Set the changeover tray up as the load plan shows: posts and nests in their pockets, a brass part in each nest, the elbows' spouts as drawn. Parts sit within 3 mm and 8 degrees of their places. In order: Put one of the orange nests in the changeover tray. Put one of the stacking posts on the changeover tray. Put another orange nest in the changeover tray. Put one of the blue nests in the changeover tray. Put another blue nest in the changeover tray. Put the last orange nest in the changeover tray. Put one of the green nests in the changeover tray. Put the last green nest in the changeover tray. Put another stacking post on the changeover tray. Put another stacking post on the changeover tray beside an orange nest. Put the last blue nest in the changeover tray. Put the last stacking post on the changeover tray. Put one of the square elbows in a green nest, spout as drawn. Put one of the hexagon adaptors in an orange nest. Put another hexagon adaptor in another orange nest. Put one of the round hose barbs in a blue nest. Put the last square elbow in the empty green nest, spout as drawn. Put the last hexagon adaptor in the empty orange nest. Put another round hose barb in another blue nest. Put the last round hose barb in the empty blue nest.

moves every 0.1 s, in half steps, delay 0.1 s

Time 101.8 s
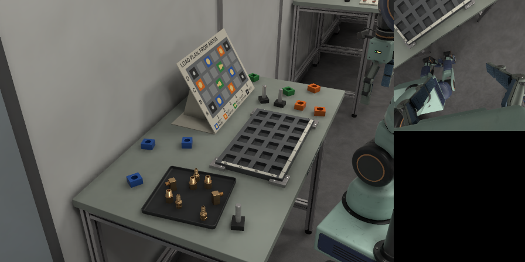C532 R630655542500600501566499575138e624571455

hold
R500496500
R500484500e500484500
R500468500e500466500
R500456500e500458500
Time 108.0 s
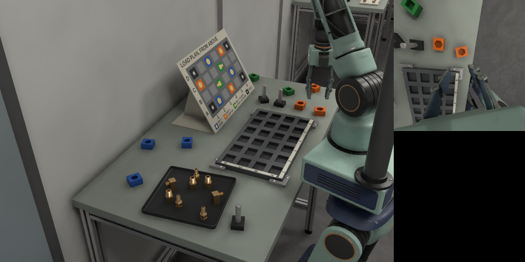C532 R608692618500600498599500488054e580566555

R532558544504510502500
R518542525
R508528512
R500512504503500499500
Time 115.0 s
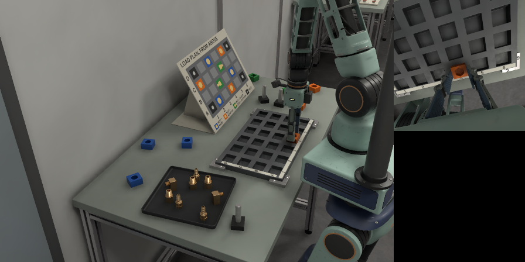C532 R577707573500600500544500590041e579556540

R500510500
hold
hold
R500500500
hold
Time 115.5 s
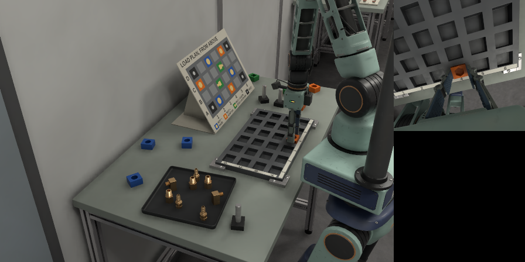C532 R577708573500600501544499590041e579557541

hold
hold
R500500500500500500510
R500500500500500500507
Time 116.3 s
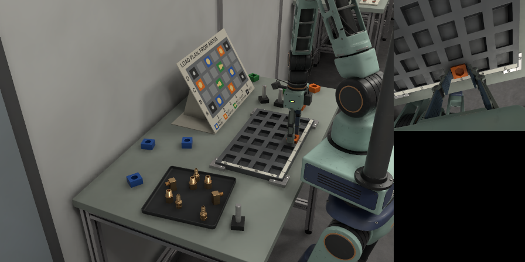C532 R577708573500600500544500590048e578557541

R496468520
R492456551
R491452585498498499500
R496456604
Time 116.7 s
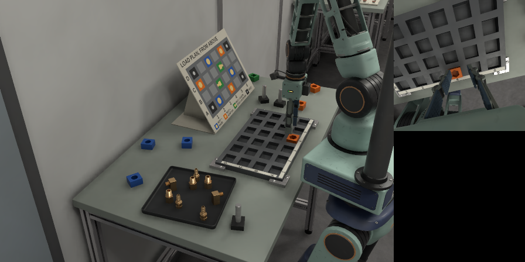C532 R575700581500600501544500590048e579555537

R501462617500498500500
R504466621
R504470621502498501480
R505474623502496501500
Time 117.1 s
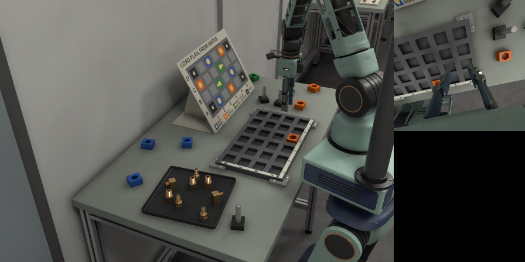C532 R575691606500600500542500591048e578559544

R505480623
R503486623502498501500
R500496615502498501500
R499508597502498501500e495562559
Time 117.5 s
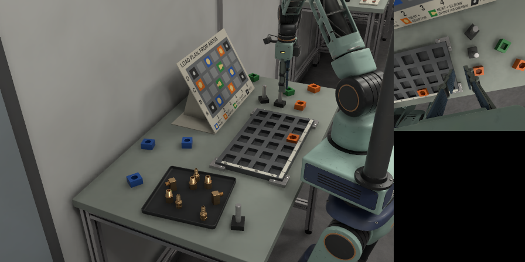C532 R576687633500600499541500591028e578569559

R499518571
R498522542
R497518518
hold
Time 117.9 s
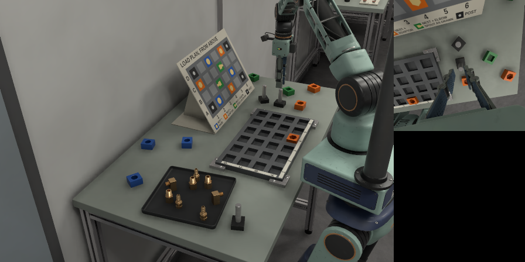C532 R576690647500600499540501592028e578581569

R500502500
R500500500
hold
R500504500
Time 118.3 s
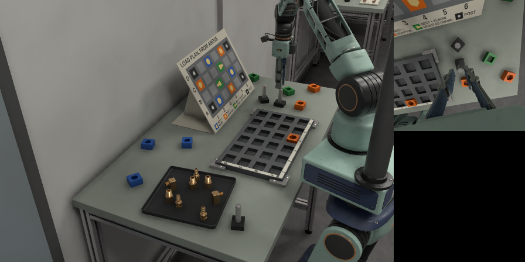C532 R576691647500600500540500592028e578581570

R504516500
R506530500
R504540502
R502538501
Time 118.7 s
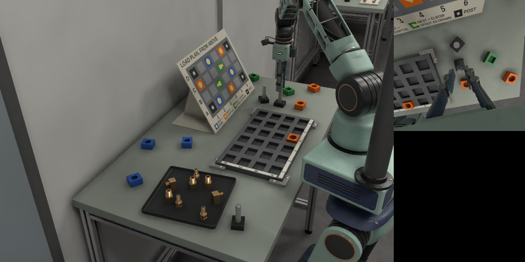C532 R576695647500600500540500592028e578583571

R500528500
R500516500500500500479
hold
hold
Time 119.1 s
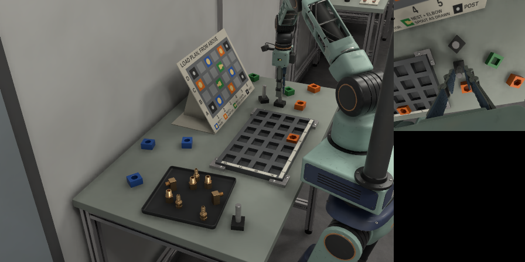C532 R576701647500600500540500592023e577586573

hold
hold
hold
R501494498500502500500
R501480498500506500500
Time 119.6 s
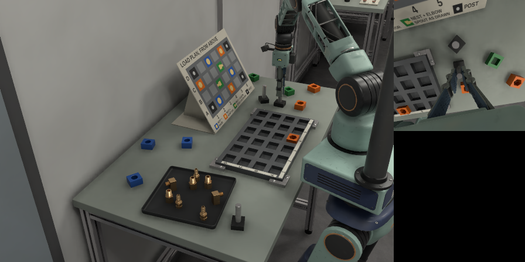C532 R576701647500600500540500592015e577586573

R502462494500518500500
R506444485500538500500
R511434474500556500500
R517436464500566500500
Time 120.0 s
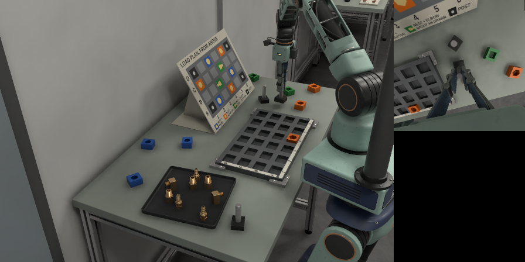C532 R577693645500600500554500584015e577581569

R520450452498572499500
R523474440499572497500e481462453
R524496432499572497500e480466455
R525510424498572499500e485470459
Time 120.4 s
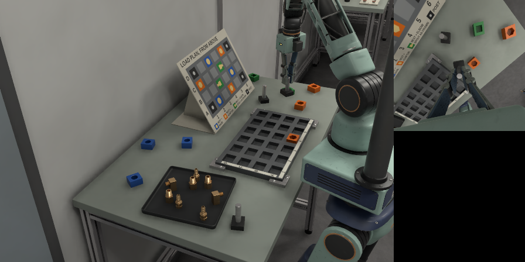C532 R582683635500600501589500545015e575571559

R528520418500572500500
R528526412501570498500
R527526409499564497500
R523528419498550499500
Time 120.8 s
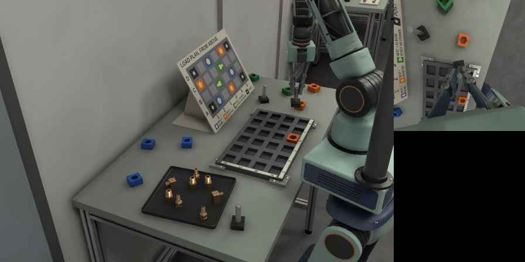C532 R587687617500600501600501492015e572564549

R517528438498534499500
R510526465498518499500
R504520486498506499500
R502510496
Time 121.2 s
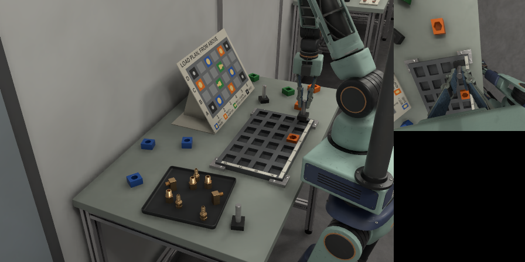C532 R591693603500600501593500464015e572562545

R500502500500500500500
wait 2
R500500500
R499504497
R497508497
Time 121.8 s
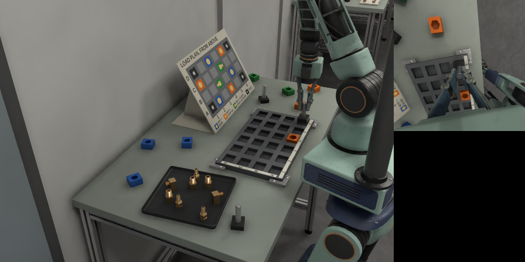C532 R591695603500600500593500464015e572562546

R498510499500502500500
R500510500
R500510500
R500510500
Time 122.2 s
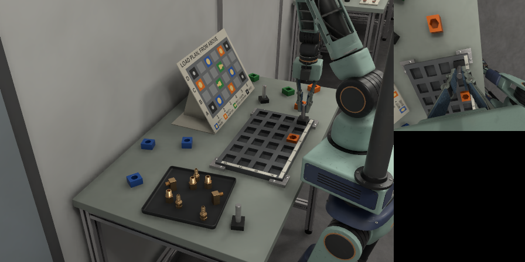C532 R591697603500600500593500463015e571563547

R500510500
R500508500
R500508500
R500508500
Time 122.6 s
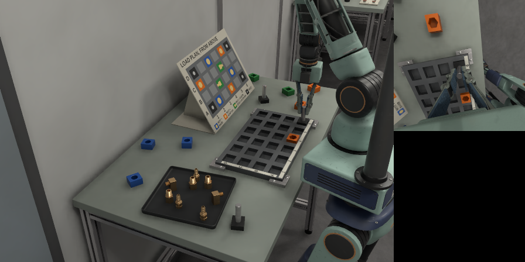C532 R591699603500600500593500463015e571564549

hold
hold
hold
R500500500500500500510
R500500500500500500507
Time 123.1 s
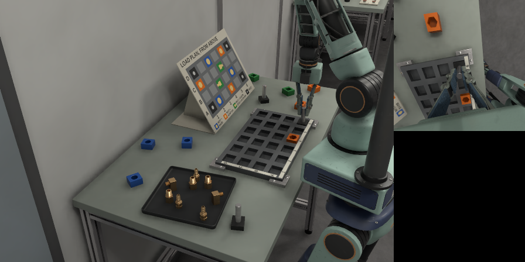C532 R591700603500600500593500463015e571565549

hold
hold
R500494500
R498480499
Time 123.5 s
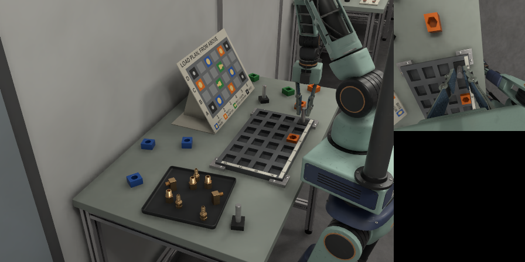C532 R591700603500600500593500463022e571565549

R499464502
R503448508
R510446524
R519458553500504500500
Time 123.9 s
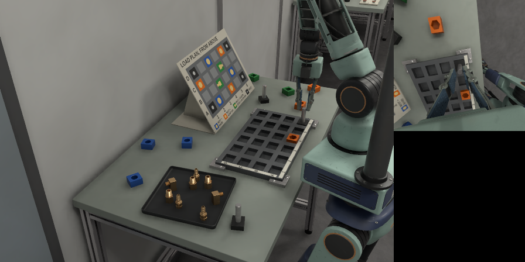C532 R591693603500600500593500463022e572561545

R523482579500506500526e497532544
R520508593499508502500e492552566
R513526594500510500500
R505542591500510500500
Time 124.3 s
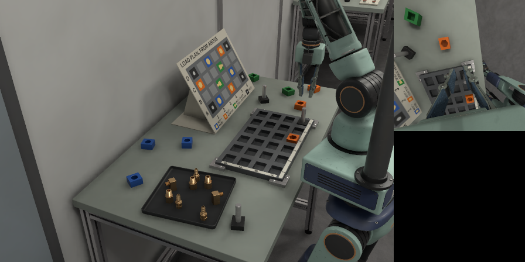C532 R596688619500600500591500459029e572567553

R500552582502510501500
R501556565502508501500
R500552548
R500540526
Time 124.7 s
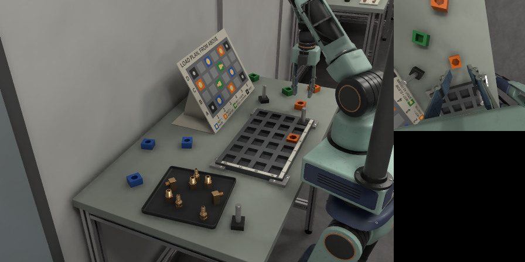C532 R596698637500600499588500453048e572582568

R500524511504502500500
hold
R498502499
hold
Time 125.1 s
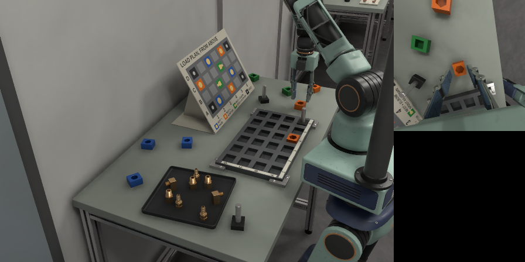C532 R596704640500600500587500451048e572587571

hold
R501512498
R501524498
R501526498
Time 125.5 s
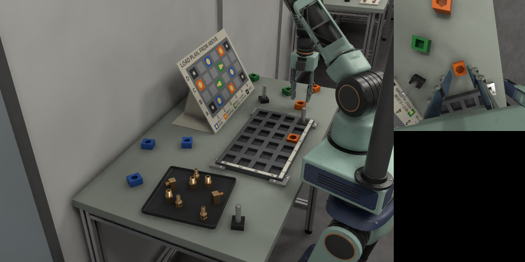C532 R596704640500600501587500451048e572587571

R501520498500500500476
hold
R500502500
hold
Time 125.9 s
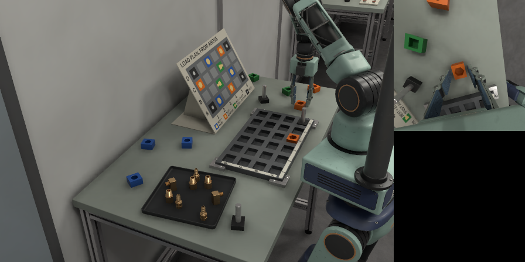C532 R596709640500600500587500451048e572589573

hold
hold
hold
hold
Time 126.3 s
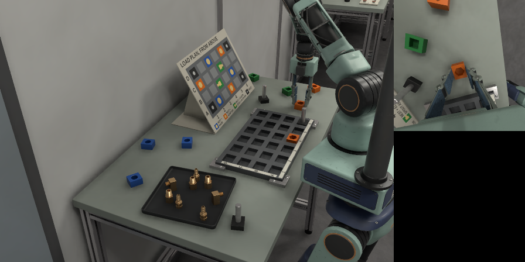C532 R596709640500600500587500451036e572589573

R500498500
R497486497
R491470490
R472456464
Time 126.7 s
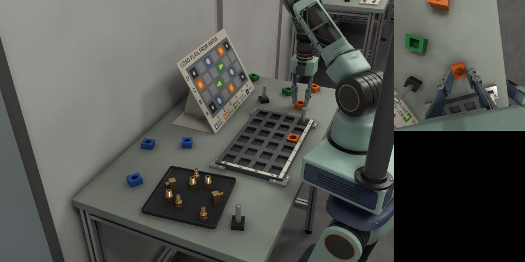C532 R596708640500600500587500451035e572588572

R452452434
R434456414e458440424
R428466407
R426476402
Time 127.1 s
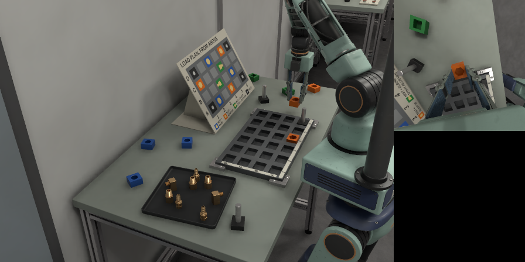C532 R586698627499600501588501452035e566576560

R425480399498498499500
R426486398
R426490398498498499500
R428494398
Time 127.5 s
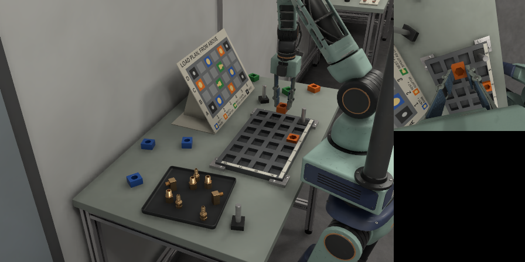C532 R570694604500600501588501452035e561565541

R428498398498498499500
R428500396
R429502395497498501500e494482426
R432504394499496502500e495484429
